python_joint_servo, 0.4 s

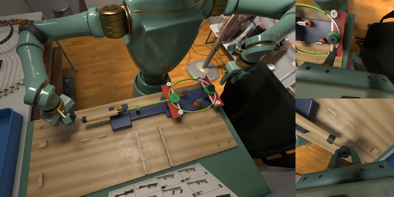R joints 115 110 -109 115 -130 106 -67, 301 -540 133, 0 0 -100, 65 -76 0, 32. L joints 111 51 -99 127 127 -103 -83, 402 193 193, 0 0 -100, 20 98 0, 47. Torso joints 268. Base. Camera 631 -325 733, -45 21 -87, 37 93 3
right.servo_j([2.003, 1.914, -1.895, 2.014, -2.268, 1.844, -1.168])
right.gripper.move(0.032)
left.servo_j([1.938, 0.882, -1.726, 2.217, 2.220, -1.802, -1.456])
left.gripper.move(0.047)
torso.move(0.268)
base.move(0.000, 0.000, 0.000)

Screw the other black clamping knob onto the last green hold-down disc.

right.servo_j([1.992, 1.730, -1.765, 2.239, -2.226, 1.994, -1.465])
right.gripper.move(0.022)
left.servo_j([1.937, 0.883, -1.726, 2.217, 2.219, -1.802, -1.458])
